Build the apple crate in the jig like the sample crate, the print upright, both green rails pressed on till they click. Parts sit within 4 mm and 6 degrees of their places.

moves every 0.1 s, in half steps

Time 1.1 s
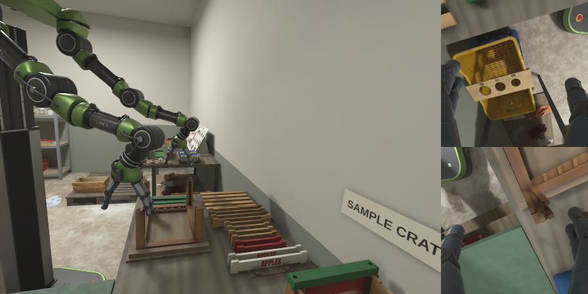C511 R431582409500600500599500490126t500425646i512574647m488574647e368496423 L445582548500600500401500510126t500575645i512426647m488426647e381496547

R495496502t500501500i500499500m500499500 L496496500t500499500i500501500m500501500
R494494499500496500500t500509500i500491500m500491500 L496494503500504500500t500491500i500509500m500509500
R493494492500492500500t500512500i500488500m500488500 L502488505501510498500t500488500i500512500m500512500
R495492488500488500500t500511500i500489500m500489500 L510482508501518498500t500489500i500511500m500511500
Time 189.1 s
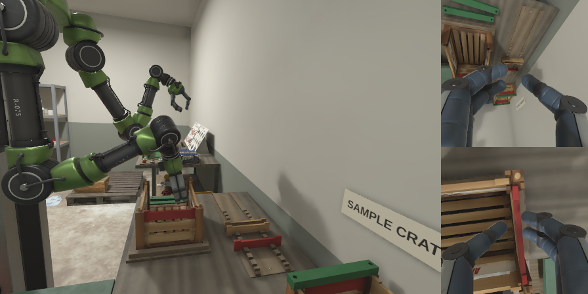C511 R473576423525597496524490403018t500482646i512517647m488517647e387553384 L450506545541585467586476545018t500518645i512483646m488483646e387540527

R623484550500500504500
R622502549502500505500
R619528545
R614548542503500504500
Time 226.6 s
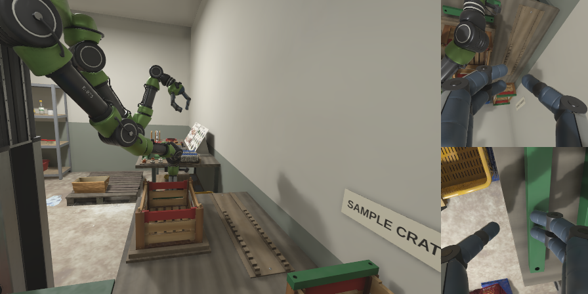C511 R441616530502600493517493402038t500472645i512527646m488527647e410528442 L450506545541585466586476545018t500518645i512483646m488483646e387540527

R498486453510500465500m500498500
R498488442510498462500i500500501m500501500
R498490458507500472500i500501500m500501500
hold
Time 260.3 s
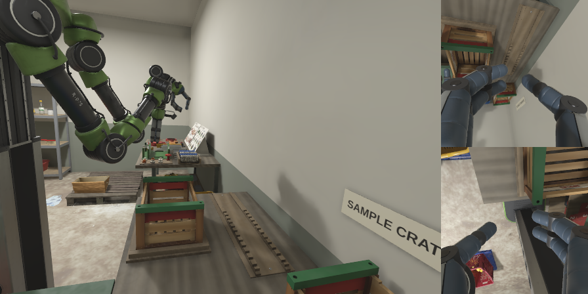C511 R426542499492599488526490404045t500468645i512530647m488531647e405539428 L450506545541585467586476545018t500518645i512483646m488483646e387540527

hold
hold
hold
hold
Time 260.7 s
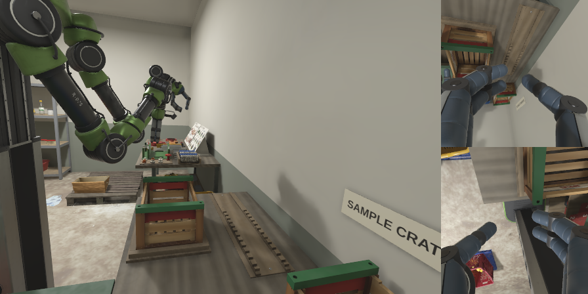C511 R426542499492599488526490404045t500468645i512530647m488531647e405539428 L450506545541585466586476545018t500518645i512483646m488483646e387540527

done
